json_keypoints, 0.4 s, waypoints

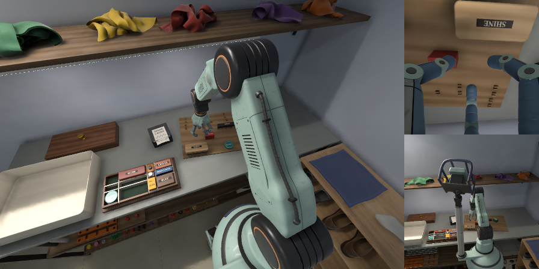R 533 30 111, 0 1 -100, 58 81 1, 52, tips 0 -34 147, 30 17 147, -29 17 147. Base. Head -19 53. Camera 38 186 765, 57 -19 -80, -32 -95 0
{"arm": {"points": [532.2, 28.7, 230.9, 511.7, 0.4, 110.6, 553.7, 58.7, 111.2], "thumb": [0.0, -34.0, 146.8], "index": [29.5, 16.8, 146.6], "middle": [-29.3, 16.9, 146.8]}, "base": [0.0, 0.0, 0.000], "head": [-0.323, 0.921]}

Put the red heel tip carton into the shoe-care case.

{"arm": {"points": [555.4, -36.1, 232.1, 534.2, -64.3, 111.8, 579.3, -7.6, 112.4], "thumb": [0.0, -34.2, 146.8], "index": [29.8, 17.1, 146.7], "middle": [-29.7, 17.0, 146.9]}, "base": [0.0, -0.2, 0.000]}
